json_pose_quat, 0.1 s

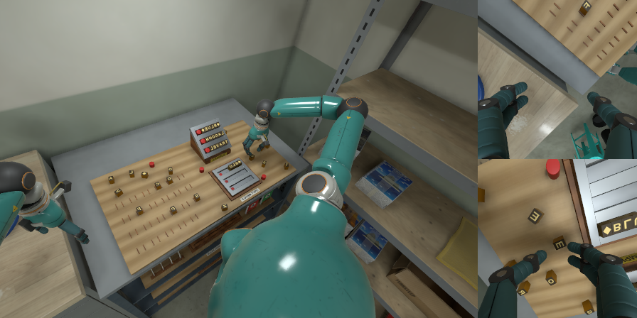R 362 -482 920, 0 -1 -100, 53 85 0, 32, tips 0 -25 145, 12 24 147, -12 24 147. L 525 220 1032, 0 0 -100, -94 -33 0, 93, tips 0 56 145, 12 -54 147, -12 -54 147. Base. Camera 82 196 1657, 30 -59 -75, -80 -58 14
{"right": {"position": [0.362, -0.482, 0.920], "rotation": [0.003, 0.276, 0.961, -0.003], "gripper": 0.032, "thumb": [0.000, -0.025, 0.145], "index": [0.012, 0.024, 0.147], "middle": [-0.012, 0.024, 0.147]}, "left": {"position": [0.525, 0.220, 1.032], "rotation": [0.000, 0.816, -0.578, 0.001], "gripper": 0.093, "thumb": [0.000, 0.056, 0.145], "index": [0.012, -0.054, 0.147], "middle": [-0.012, -0.054, 0.147]}, "base": [0.000, 0.000, 0.000]}

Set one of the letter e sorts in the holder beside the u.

{"right": {"position": [0.363, -0.480, 0.906], "rotation": [0.003, 0.270, 0.963, -0.003], "gripper": 0.014, "thumb": [0.000, -0.018, 0.145], "index": [0.012, 0.016, 0.147], "middle": [-0.012, 0.016, 0.147]}, "left": {"index": [0.012, -0.055, 0.147], "middle": [-0.012, -0.055, 0.147]}}
